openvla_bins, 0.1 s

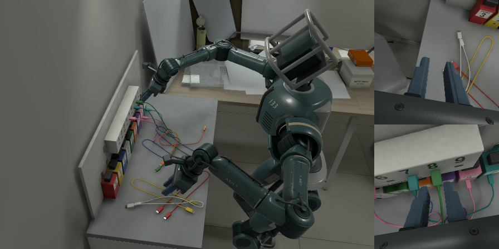R -192 -124 1599, -59 56 59, 13 -65 75, 22. L -67 210 1157, -58 57 59, 13 -65 75, 22. Base. Camera 1175, 2 -76 -65

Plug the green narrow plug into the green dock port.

137 134 118 128 121 120 51 128 128 128 128 128 128 51 128 128 128
